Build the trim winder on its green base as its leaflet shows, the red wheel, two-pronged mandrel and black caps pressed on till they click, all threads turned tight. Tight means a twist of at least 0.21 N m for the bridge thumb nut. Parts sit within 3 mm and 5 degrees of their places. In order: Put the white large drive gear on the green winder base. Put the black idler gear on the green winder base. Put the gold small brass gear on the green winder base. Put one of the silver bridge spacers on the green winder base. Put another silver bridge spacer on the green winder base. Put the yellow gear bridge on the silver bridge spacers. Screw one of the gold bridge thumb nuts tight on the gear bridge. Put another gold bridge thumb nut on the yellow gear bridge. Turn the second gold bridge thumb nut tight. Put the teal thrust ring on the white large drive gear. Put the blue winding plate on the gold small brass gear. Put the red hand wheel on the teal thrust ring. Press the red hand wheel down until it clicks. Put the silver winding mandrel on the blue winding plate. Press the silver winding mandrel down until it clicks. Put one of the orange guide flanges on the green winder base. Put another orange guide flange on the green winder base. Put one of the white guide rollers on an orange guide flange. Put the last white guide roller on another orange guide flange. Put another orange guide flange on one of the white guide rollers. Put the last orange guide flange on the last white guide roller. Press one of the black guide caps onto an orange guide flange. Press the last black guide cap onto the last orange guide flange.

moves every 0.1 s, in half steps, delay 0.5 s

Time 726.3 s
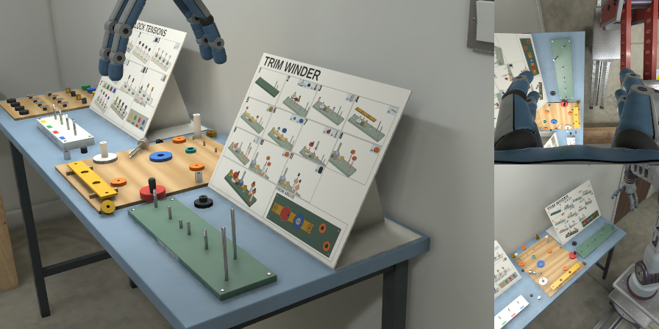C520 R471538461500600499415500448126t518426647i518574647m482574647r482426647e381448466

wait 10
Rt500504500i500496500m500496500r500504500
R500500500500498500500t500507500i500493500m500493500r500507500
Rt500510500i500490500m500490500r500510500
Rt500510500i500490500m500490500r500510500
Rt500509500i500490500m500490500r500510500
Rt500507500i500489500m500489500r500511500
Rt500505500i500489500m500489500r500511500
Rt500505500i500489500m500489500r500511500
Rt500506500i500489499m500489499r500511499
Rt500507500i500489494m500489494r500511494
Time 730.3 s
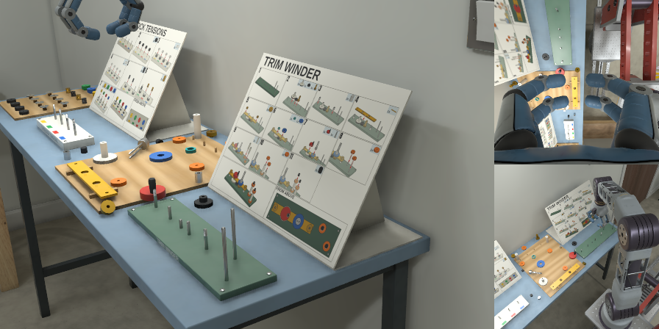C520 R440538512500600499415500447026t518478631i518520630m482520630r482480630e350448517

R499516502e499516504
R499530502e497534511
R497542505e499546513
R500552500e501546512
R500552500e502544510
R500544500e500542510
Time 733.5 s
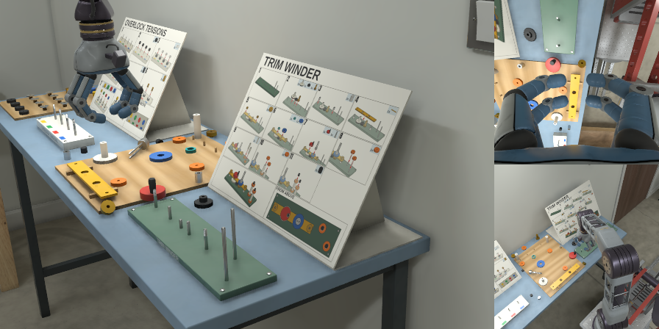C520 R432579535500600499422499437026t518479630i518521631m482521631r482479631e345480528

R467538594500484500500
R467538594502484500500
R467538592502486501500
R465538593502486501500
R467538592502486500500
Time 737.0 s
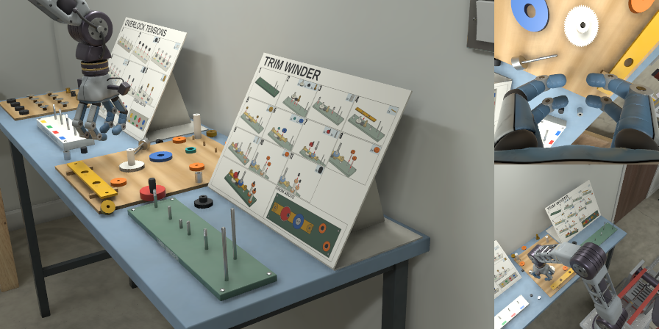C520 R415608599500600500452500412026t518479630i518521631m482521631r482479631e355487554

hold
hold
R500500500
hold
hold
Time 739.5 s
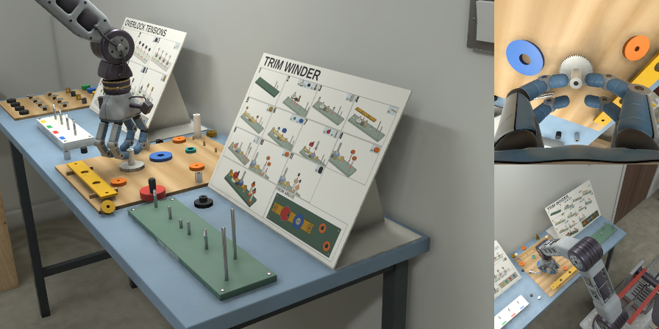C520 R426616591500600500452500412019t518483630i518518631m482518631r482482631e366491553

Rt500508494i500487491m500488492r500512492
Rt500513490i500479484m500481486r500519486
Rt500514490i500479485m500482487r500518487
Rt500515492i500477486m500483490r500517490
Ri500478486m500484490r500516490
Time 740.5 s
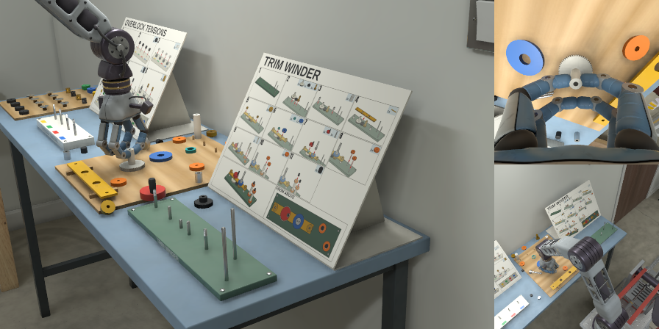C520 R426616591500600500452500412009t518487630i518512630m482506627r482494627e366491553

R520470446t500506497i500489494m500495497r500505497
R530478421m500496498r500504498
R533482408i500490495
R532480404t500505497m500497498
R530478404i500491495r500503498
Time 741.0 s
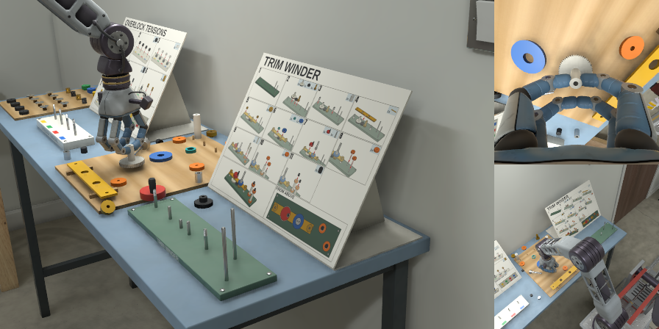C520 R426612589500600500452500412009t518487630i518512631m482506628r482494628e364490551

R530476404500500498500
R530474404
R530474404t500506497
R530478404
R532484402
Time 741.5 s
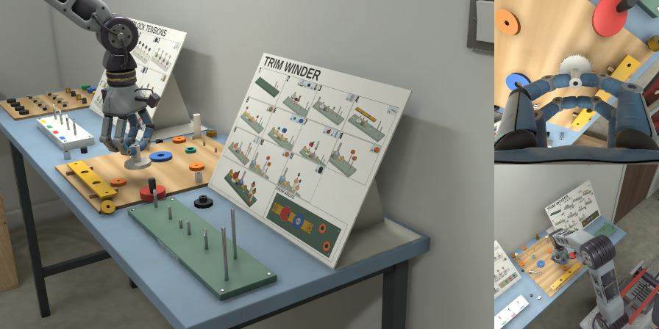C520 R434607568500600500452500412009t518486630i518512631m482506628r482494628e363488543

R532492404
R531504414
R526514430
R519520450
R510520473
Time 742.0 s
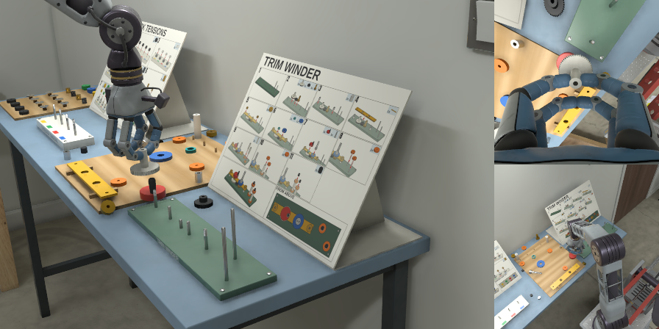C520 R442600542500600501452501412009t518486630i518512631m482506628r482494628e363486532

R503516489
R501508498
hold
hold
hold
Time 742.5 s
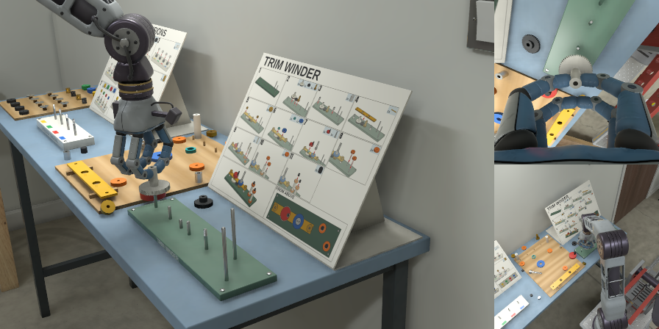C520 R449603523500600500452500412009t518486630i518512631m482506628r482494628e369489525

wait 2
R515506492500500502500
R527512483
R529512483500500502500
R521510487500500502500
R515508492
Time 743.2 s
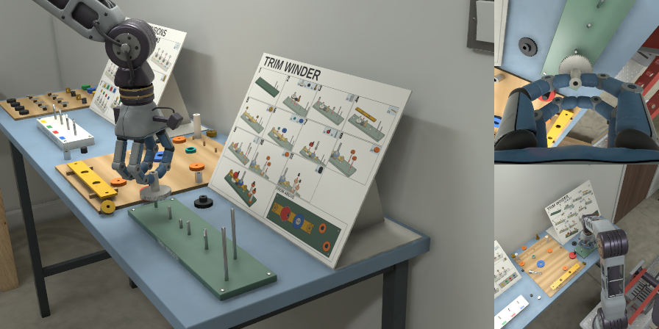C520 R449604522500600500452500412009t518486630i518512631m482506628r482494628e370489525

R507508496
R504506499
R502508500
R500510500
R500510500
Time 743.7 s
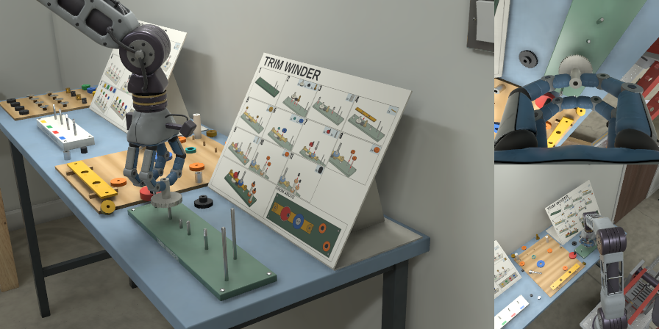C520 R455607519498600500452499412009t518486630i518512631m482506628r482494628e376493524

hold
R500502500
Ri500490495m500496498r500504498
hold
R500502500
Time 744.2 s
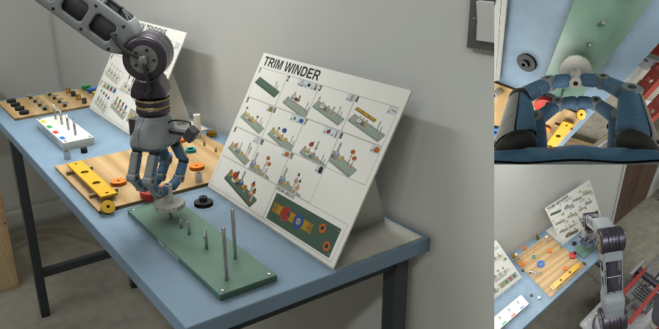C520 R456609519498600500452500412009t518486630i518512631m482506628r482494628e378494523

R500514500
R500528500
R500528500
R500520500
hold
hold
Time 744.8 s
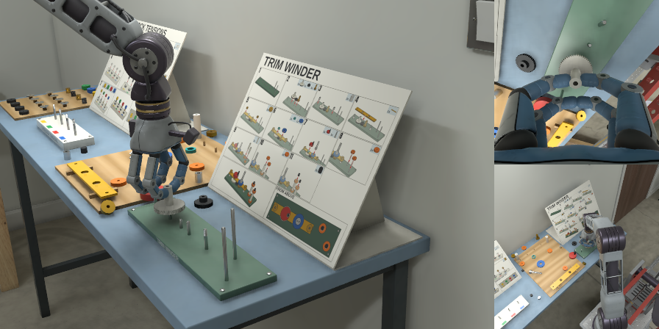C520 R456610519498600500452500412009t518486630i518512631m482506628r482494628e379494523

hold
R500502500t500505498i500492496m500497498r500503498
R500502500500498502500t500502500i500497499m500499500r500501500
Rt500499500i500500501m500501500r500499500
Ri500501500
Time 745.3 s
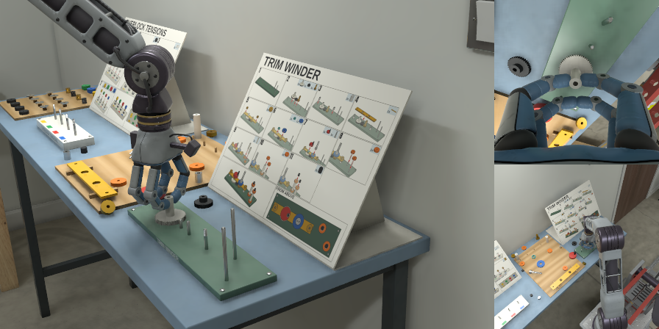C520 R456615519498600500452500412009t518486630i518512631m482506628r482494628e381496523

Rt500499500m500501500r500499500
Rt500499500i500501500m500501500r500499500
Rt500497500i500503500m500503500r500497500
Rt500492501i500507500m500509501r500491501
Rt500492500i500508499m500512501r500488501
Rt500496500i500505500m500510502r500490502
Rt500501499
Rm500503501r500497501
hold
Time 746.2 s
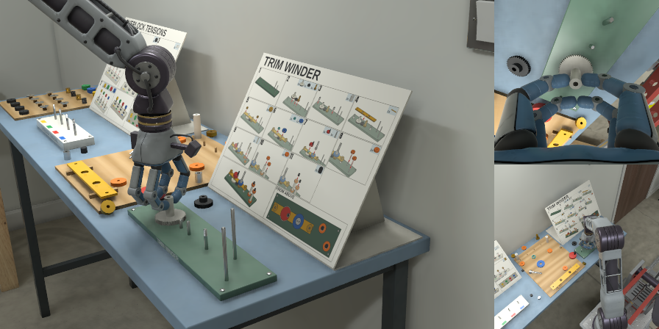C520 R456616519498600501453499412014t518484631i518514631m482508628r482492628e382496523

R500500500500498500500
R500490500
R500474500
R506466507500486500500
R513470521499460502500
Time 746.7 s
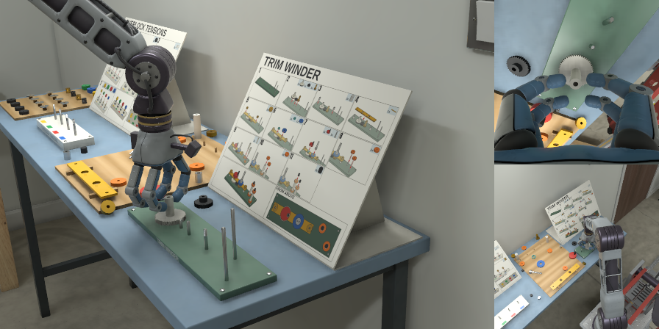C520 R456616519498600501453499412026t518479630i518521631m482520630r482480630e382496523

R523480536499440502500
R529492544501434504500
R534500547501434504500
R538506546501434504500
R539512542501436504500
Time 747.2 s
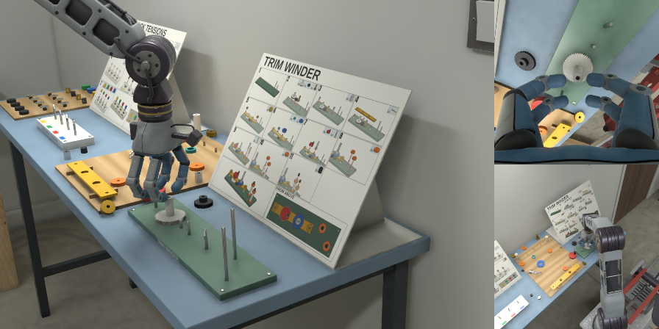C520 R456610520497600500461499408026t518479630i518521631m482521630r482479630e380495523

R535522535501440504500
R524524523501450504500
R513522513500466502500
R505514505500482500500
hold
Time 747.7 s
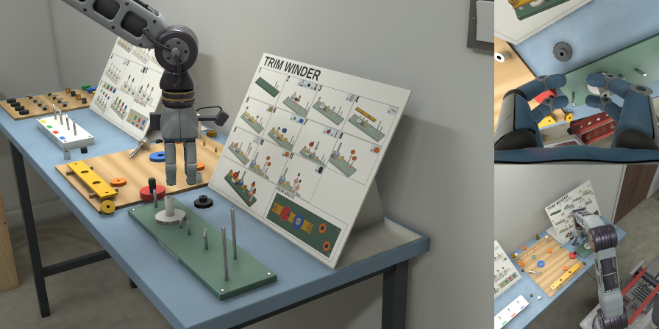C520 R465609531494600497521499402026t518479630i518521631m482521630r482479630e386499529

hold
R500500500500500500500
hold
hold
hold
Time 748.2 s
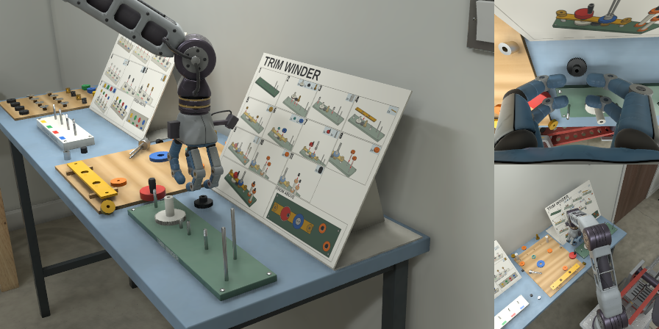C520 R470614536493600495552500415026t518479630i518521631m482521630r482479630e393504532

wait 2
R500514498
R499530496
R499534496
R500530498
R500526498
R498518499
R500508500
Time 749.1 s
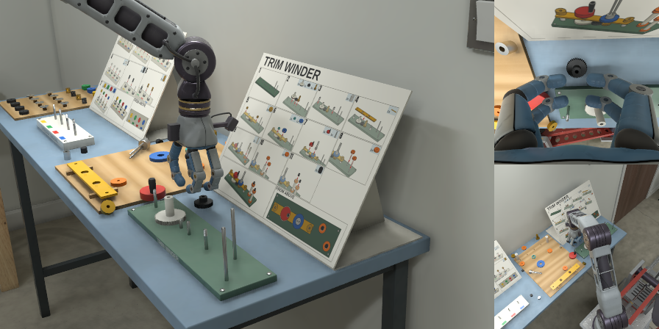C520 R470616536493600495552500415026t518479630i518521631m482521630r482479630e393505532

hold
hold
hold
Rt500504500i500496499m500497500r500503500
Rt500505500i500495499m500495500r500505500
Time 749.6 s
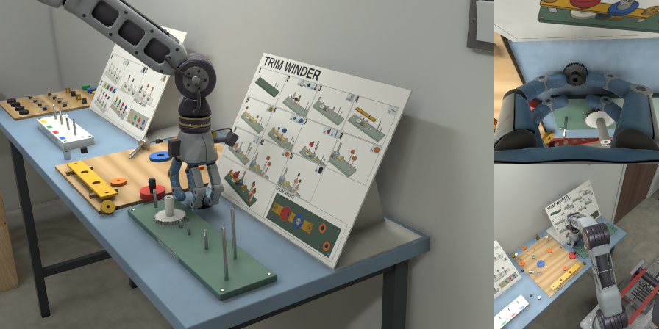C520 R469623535493600495552500415026t518479630i518521631m482521630r482479630e396507532

Rt500505500i500495499
Ri500495500m500495500r500505500
Rt500502500i500495500m500495500r500505500
Rt500502500
Rt500503500i500497500m500497500r500503500
Rt500500499i500497498m500498498r500502498
Rt500503497i500493496m500494496r500506496
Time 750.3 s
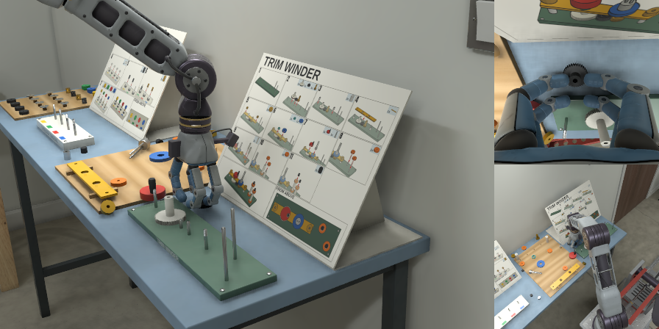C520 R469623535493600495552500415017t518484630i518517630m482517630r482483630e396507532

Rt500505496i500490494m500492495r500508495
hold
Rt500507498i500490496m500494498r500506498
Rt500507498
hold
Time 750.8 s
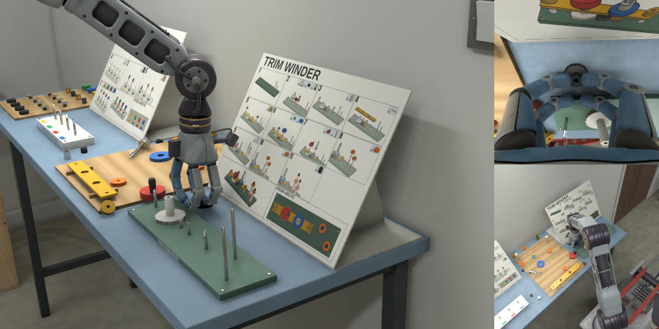C520 R469623535493600495552500415012t518486631i518514631m482512630r482488630e396507532

Rt500506497
R500492500t500504498i500492497m500498500r500502500
R500474498500496500500t500503498i500494497m500500501r500500501
R498458482502486500500t500502499i500495498m500501501r500499501
R493452452502470500500i500496498m500502501r500498501
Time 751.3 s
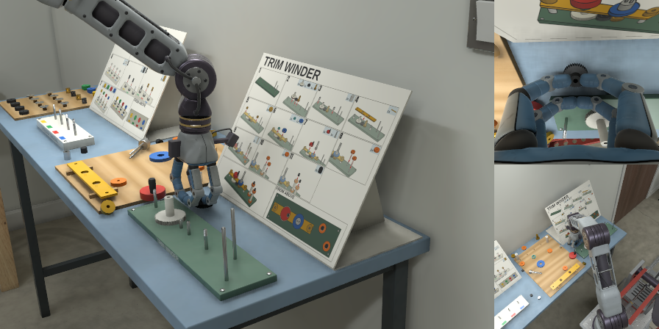C520 R469623535493600495552500415010t518486630i518512630m482506627r482494627e396507532

R489450429502458500500t500502500i500497499
R488446416500454500500t500501500m500502501r500498501
R485452411500452500500
R484464407500452500500t500502499
R485484413498456500500
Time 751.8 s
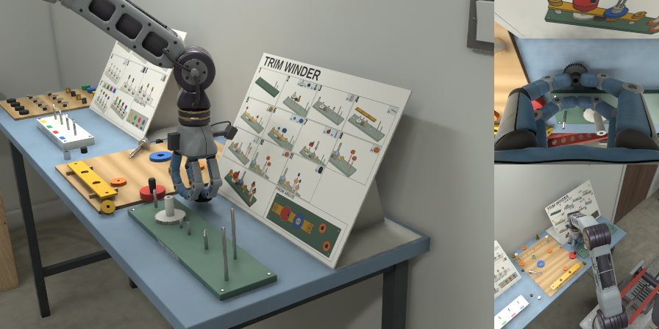C520 R469618534493600495556500417010t518486630i518512631m482507629r482493629e394505531

R486504427498464500500
R490516449498474500500i500497498
R493518471498482500500t500503498i500496498m500499499r500501499
R497514486498490500500
R499508496
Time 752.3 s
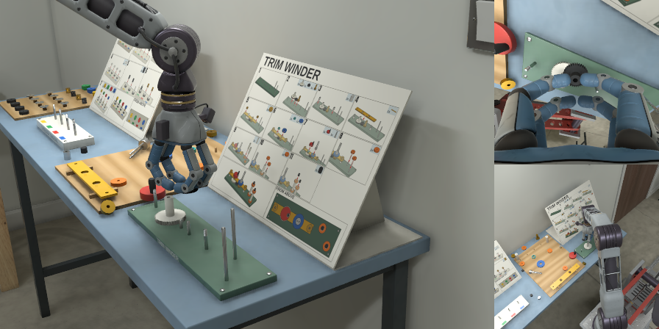C520 R466606511496600494585501447011t518485631i518513631m482509630r482491630e385499522

R500502500t500504498i500495497m500498499r500502499
Ri500494497m500498499r500502499
Rt500505498i500493497m500497499r500503499
hold
Rt500504498
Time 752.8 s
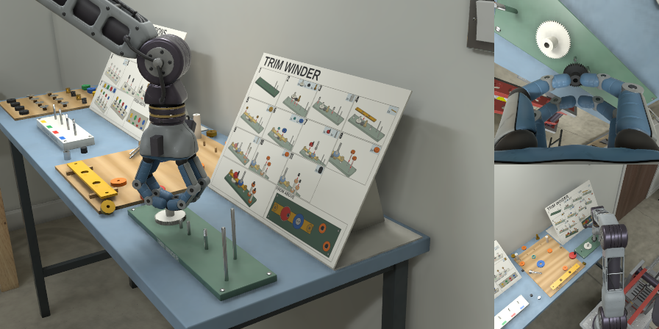C520 R463609499497600492595500468011t518485631i518513631m482509629r482491629e385499517

Ri500494497m500499500r500501500
Rt500503499i500495498m500501501r500499501
Rt500502499i500496498
Rm500502501r500498501
Rt500502499i500497499
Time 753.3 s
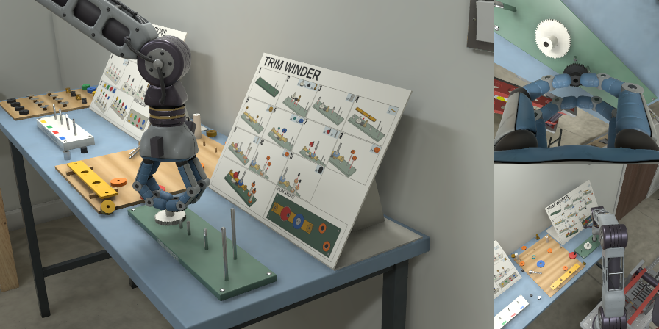C520 R463609499497600492595500468010t518486631i518512631m482507628r482493628e385499517

R501508506500500498500t500502499m500502501
R503524514
R504532517r500499501
R503530512
R501522506500500498500
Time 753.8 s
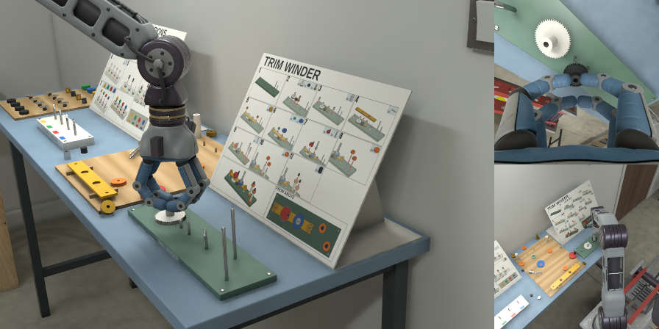C520 R463609499497600492595500468011t518486631i518513631m482508629r482492629e385498517

R500516502
R500510500
hold
hold
R500500500
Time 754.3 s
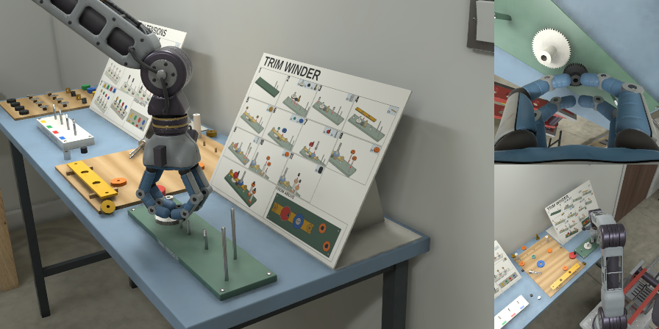C520 R464614502498600492595500468011t518485631i518513631m482510630r482491630e387500518

hold
R500504500
R500512500
R500518500
R500516500
hold
R500502500
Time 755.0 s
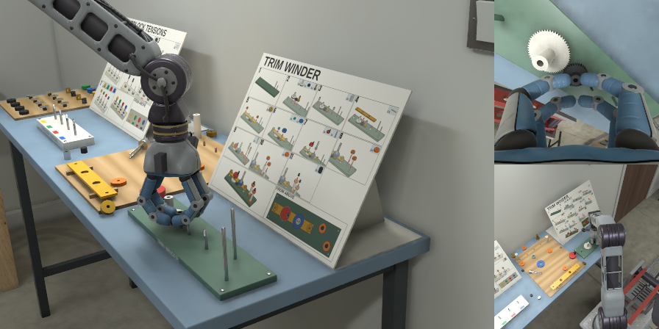C520 R464617502498600492595499468011t518485631i518513631m482510630r482491630e388501518

hold
R500502500i500496498
Rm500499500
hold
Ri500497499r500501500
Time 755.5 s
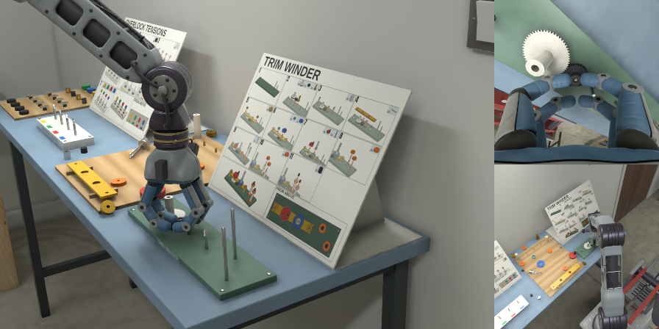C520 R464620502498600492595499468011t518485631i518513631m482510630r482491630e389502518

R500500500500498500500t500501500i500499500m500501500r500500499
Rt500499500i500501500r500499500
Rm500502500
Rt500499500i500501500m500502500r500498501
Rt500499500i500501500m500502500r500498500
Rt500496500i500503500m500504500r500496500
Rt500493500i500507499m500508500r500491500
Rm500509500r500491500
Rt500498499
Rr500496500
Rt500501500
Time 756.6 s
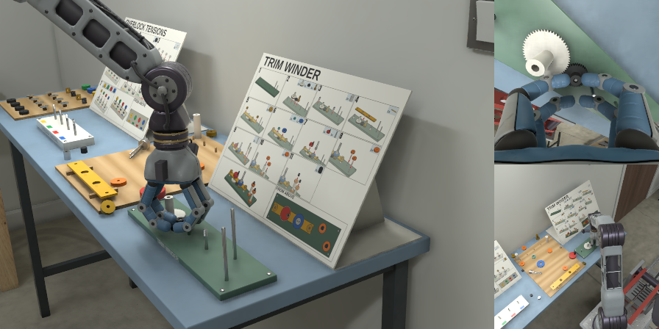C520 R464620502498600492595499469014t518484631i518514631m482511630r482489631e389502518

R500500500500498500500
R500496500
R500478500
R495460503
R477448524500502500500
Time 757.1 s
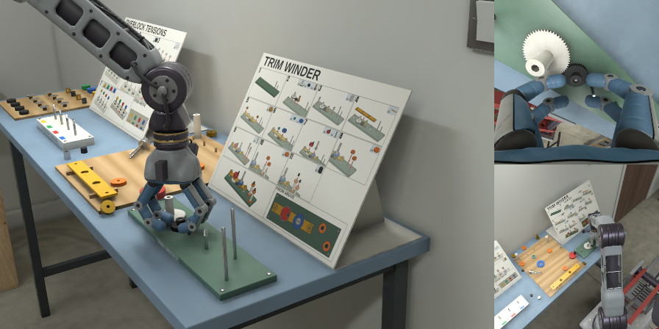C520 R464620502498600492595499469026t518479630i518521631m482520630r482480630e389502518

R460446549
R465460576
R476474594501502498500
R489482606
R495484608502502500500
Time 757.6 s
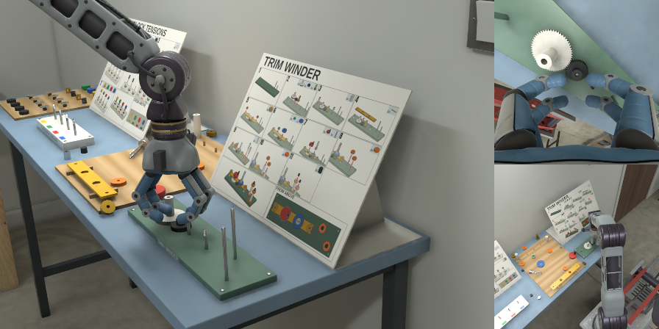C520 R463614503499600492595499469026t518479631i518521631m482521630r482479631e387500518

R504486608502502500500
R509484607503502497500
R515484605503502497500
R519482604503502497500
R525482603503502497500
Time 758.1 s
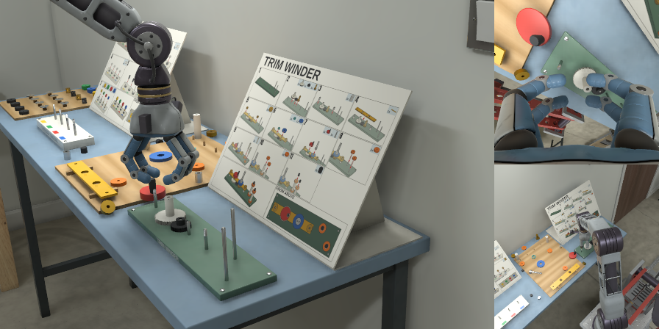C520 R456605526500600492595497468026t518479631i518521631m482521630r482479631e377493527

R531484602503504497500
R537486600505504495500
R542484597504506493500
R551486593506506492500
R560492586508508492500
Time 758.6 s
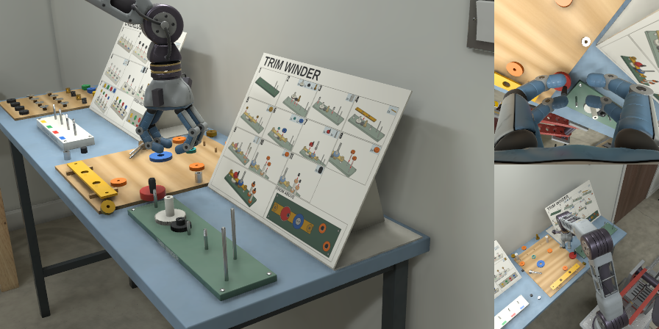C520 R460601555502600493594496466026t518479631i518521631m482521630r482479631e377494539

R572502575511510487500
R579514563515514484500
R579534545522522480500
R573550530529528476500
R555552515539534474500
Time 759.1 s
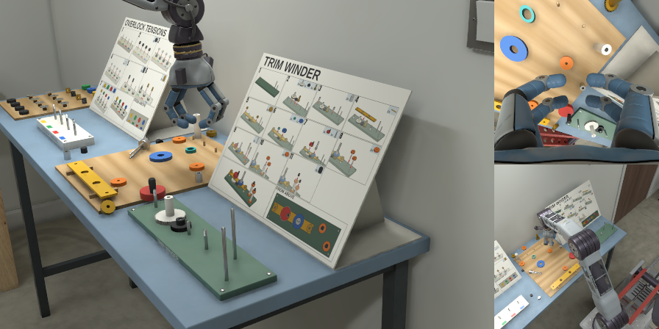C520 R472597581507600497592492461026t518479631i518521631m482521630r482479631e383500550

R535548510545536475500
R519534504541530482500
R510522498528520489500
R503508497515510494500
hold
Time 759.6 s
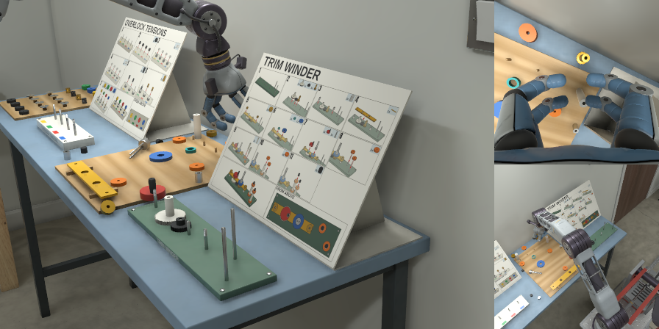C520 R492605595524596513581488442026t518479631i518521631m482521630r482479631e394511555

hold
hold
hold
hold
R509514502
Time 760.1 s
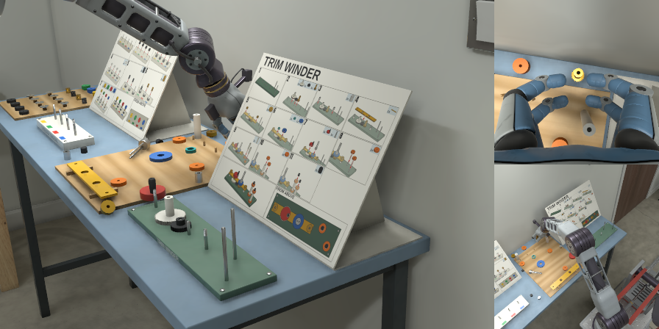C520 R496611597539587531566497425026t518479631i518521631m482521630r482479631e394509551

R516528506500502500500
R516536506
R510532506
R507528502
R505520503
R502510501
hold
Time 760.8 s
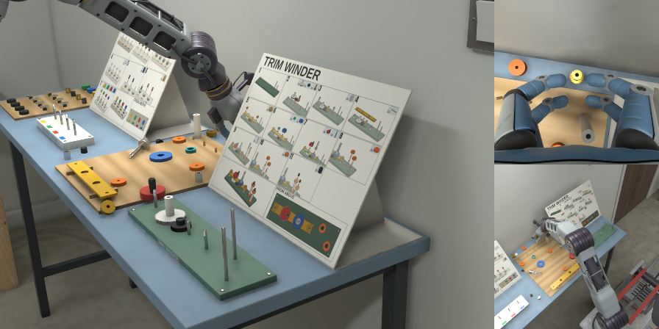C520 R498614598539587531566497425026t518479631i518521631m482521630r482479631e396511552

hold
hold
Rt500504500i500497500m500497500r500503500
Rt500506500i500495500m500495500r500505500
hold
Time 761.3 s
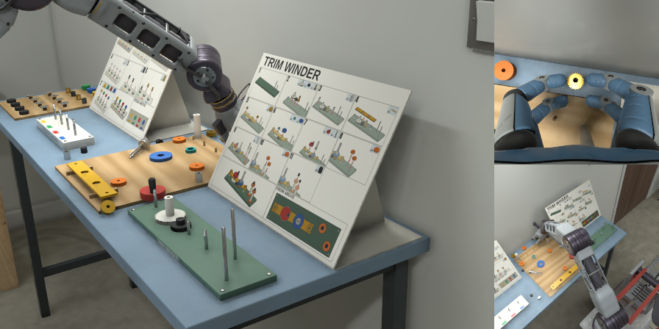C520 R499620599539587531566497425026t518479631i518521631m482521630r482479631e399515553

Ri500495500m500495500r500505500
Rt500502500i500495500m500495500r500505500
Rt500502500i500495500m500495500r500505500
Rt500503500i500495500m500495500r500505500
Rt500502498i500495498m500496498r500504498
Rt500508494i500486491m500488492r500512492
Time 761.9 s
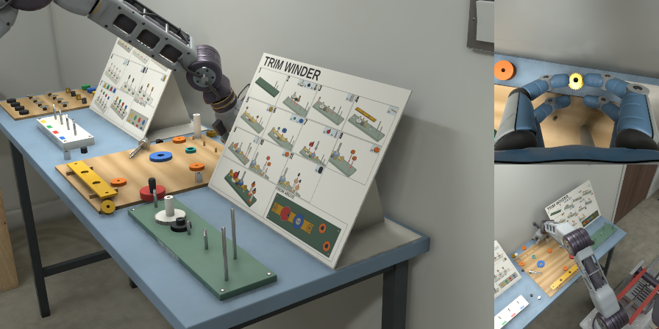C520 R499620599539587531566497425016t518484631i518517631m482517630r482483631e399515553

Rt500513490i500479484m500482486r500519486
Rt500514491i500479485m500484488
Rt500515491i500478486m500485491r500515491
Rt500514492m500486492r500514492
Rt500513493i500480488m500487494r500513493
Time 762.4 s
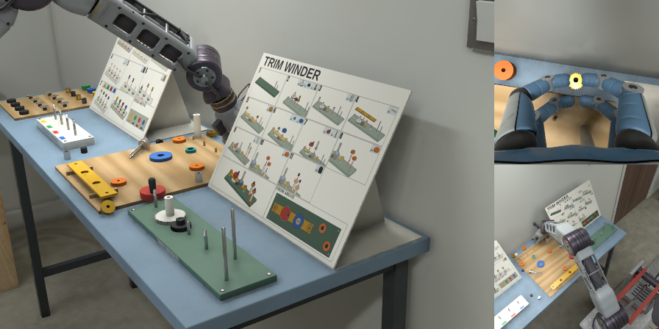C520 R499620598539587531566497425011t518486631i518513631m482510629r482490630e399515553

Rt500512494i500481489m500489494r500511494
R498490499t500509495i500484491m500492496r500508495
R495474497t500508495i500486492m500494496r500507496
R488450493498504500500t500507496i500488493m500496498r500505497
R474430486497508503500t500506497i500489494m500497499r500504498
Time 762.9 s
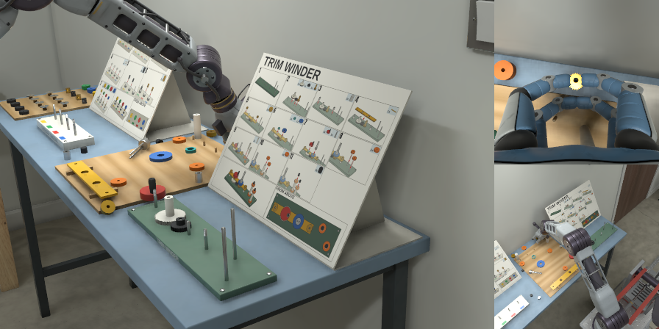C520 R499620599539587531566497425009t518487630i518512630m482505627r482494627e399515553

R460416481497510505500t500505497i500490495m500498499r500503499
R454410480497510505500i500491495r500502499
R449410477499508502500t500505497m500498499
R443418470499506502500
R445442450500506502500
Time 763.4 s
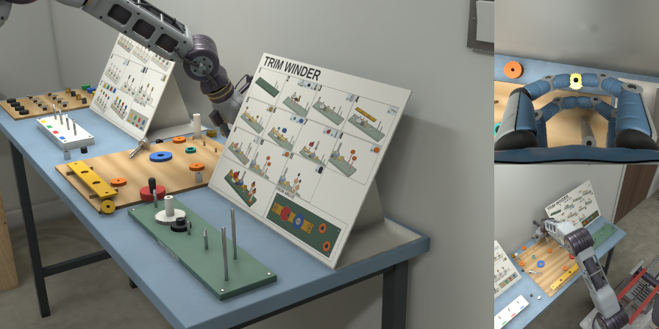C520 R496610597539587529564496423009t518487631i518512631m482506627r482494628e394509552

R453476425500506502500
R465502408
R476518401500504502500
R483524397
R488524398498504500500
